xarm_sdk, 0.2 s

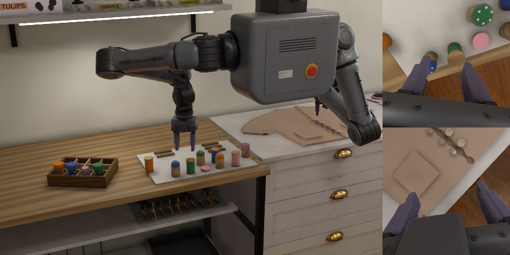R 307 -470 149, 36 -31 -88, -64 -77 0, 94. L 285 235 119, 0 0 -100, -55 -83 0, 51. Camera -1267 832 812, 87 -35 -35, -38 -92 -2
right.set_servo_cartesian([306.8, -470.2, 148.8, 179.8, -28.5, -39.8])
right.set_gripper_position(850)
left.set_servo_cartesian([284.9, 235.2, 118.6, -179.9, -0.2, -33.4])
left.set_gripper_position(466)

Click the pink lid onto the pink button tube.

right.set_servo_cartesian([306.7, -470.5, 149.0, 179.8, -28.5, -39.9])
left.set_servo_cartesian([277.1, 186.4, 114.6, -179.9, -0.2, -39.9])
